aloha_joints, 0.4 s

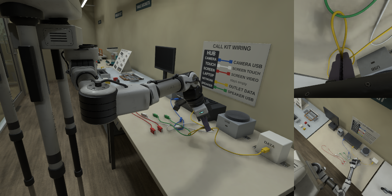R joints 84 87 -91 117 66 -73 54, 734 -221 74, 45 -14 -88, 31 95 1, 3. Torso joints 605. Base. Camera 331 -759 425, 23 91 -34, 97 -24 2
[1.469, 1.526, -1.580, 2.037, 1.145, -1.275, 0.945, 0.03, 0.605, 0.000, 0.000, 0.000]

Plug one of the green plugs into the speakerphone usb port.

[1.484, 1.459, -1.680, 2.006, 1.070, -1.174, 0.853, 0.00, 0.608, 0.000, 0.000, 0.000]
